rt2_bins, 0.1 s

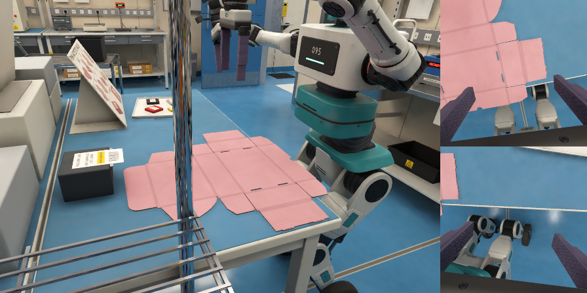R 352 -336 179, -3 30 -95, -9 -95 -29, 128. L 440 14 245, 0 0 -100, 0 -100 0, 128. Base. Camera 746 837 431, -28 -85 -45, -95 30 3

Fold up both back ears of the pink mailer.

0 130 132 130 124 128 133 0 128 128 128 128 128 128 0 128 128 128
